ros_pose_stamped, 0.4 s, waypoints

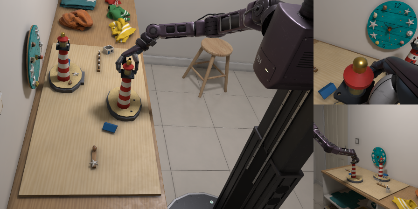R 489 -361 219, 3 50 -86, 100 -5 0, 52, tips 13 8 104, 20 72 105, 5 73 105, -8 34 53, -18 33 48. Base. Camera 669 784 1032, -22 -74 -64, -98 14 17
pose: {position: {x: 0.4889, y: -0.3611, z: 0.2194}, orientation: {x: -0.701, y: -0.664, z: -0.190, w: 0.179}}
gripper: {position: 0.0522}
thumb: {thumb_x: 0.0126, thumb_y: 0.0080, thumb_z: 0.1045}
index: {index_x: 0.0200, index_y: 0.0725, index_z: 0.1049}
middle: {middle_x: 0.0051, middle_y: 0.0731, middle_z: 0.1049}
ring: {ring_x: -0.0081, ring_y: 0.0338, ring_z: 0.0529}
little: {little_x: -0.0177, little_y: 0.0328, little_z: 0.0480}
base: {forward: 0.0000, left: 0.0000, turn_left: 0.000}

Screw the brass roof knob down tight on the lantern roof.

pose: {position: {x: 0.4904, y: -0.3610, z: 0.2186}, orientation: {x: -0.669, y: -0.696, z: -0.182, w: 0.189}}
gripper: {position: 0.0371}
thumb: {thumb_x: 0.0137, thumb_y: 0.0295, thumb_z: 0.1014}
index: {index_x: 0.0189, index_y: 0.0596, index_z: 0.1050}
middle: {middle_x: 0.0051, middle_y: 0.0629, middle_z: 0.1032}
ring: {ring_x: -0.0081, ring_y: 0.0338, ring_z: 0.0509}
little: {little_x: -0.0172, little_y: 0.0328, little_z: 0.0451}
base: {forward: 0.0000, left: -0.0001, turn_left: 0.000}
